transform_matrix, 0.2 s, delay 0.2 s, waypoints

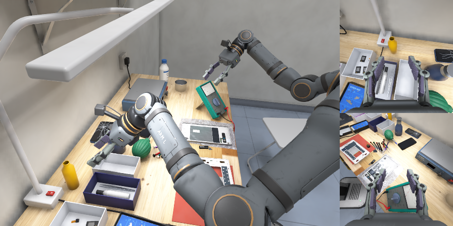R 606 1 956, 2 77 -64, 100 -3 0, 56. L 516 561 886, 40 59 -70, 83 -56 0, 64. Camera 21 672 1344, 66 -51 -55, -59 -81 4
right matrix: 0.020 1.000 0.017 0.606 0.640 -0.026 0.768 0.001 0.768 -0.005 -0.641 0.956; gripper: 0.056
left matrix: 0.397 0.827 0.398 0.516 0.580 -0.563 0.589 0.561 0.711 -0.003 -0.703 0.886; gripper: 0.064

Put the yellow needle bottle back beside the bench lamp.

right matrix: 0.020 1.000 0.014 0.606 0.642 -0.024 0.766 0.001 0.766 -0.006 -0.643 0.956
left matrix: 0.404 0.820 0.404 0.511 0.579 -0.572 0.582 0.548 0.708 -0.001 -0.706 0.894
